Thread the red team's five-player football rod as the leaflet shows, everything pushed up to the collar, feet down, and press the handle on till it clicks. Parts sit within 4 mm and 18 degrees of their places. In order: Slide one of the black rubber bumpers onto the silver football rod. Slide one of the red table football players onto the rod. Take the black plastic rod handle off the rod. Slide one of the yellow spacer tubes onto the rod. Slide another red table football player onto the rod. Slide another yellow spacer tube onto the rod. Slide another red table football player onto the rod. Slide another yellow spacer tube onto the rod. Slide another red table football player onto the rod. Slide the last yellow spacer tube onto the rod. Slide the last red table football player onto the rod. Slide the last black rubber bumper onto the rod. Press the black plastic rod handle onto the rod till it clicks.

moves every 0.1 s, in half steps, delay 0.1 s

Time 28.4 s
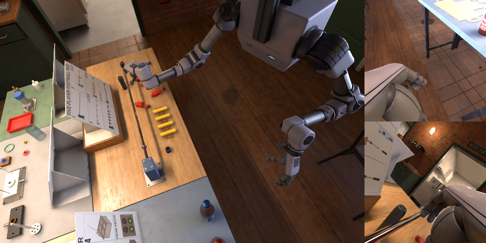C554 R397717501470588537439453563045t514517624i523577626m505576626r489540566l473538559e500698500 L582736343451586515474469591096t515512623i526395624m505394625r484394622l460398603e667694405

R526516458480526518500
R526518458480528518500
R526518458480528518500
R524518460480528518500
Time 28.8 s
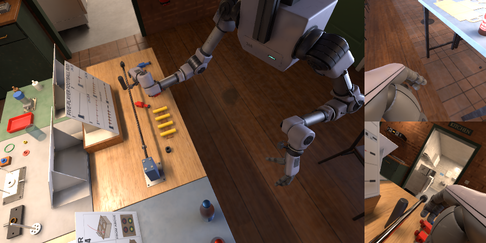C554 R403721490464588530463457583045t514517624i523577626m505576626r489540566l473538559e503700489 L582736343451586515474469591096t515512623i526395624m505394625r484394622l460398603e667694405

R526520460480528516500
R526522460480526516500
R526524458480528518500
R526524458480528518500
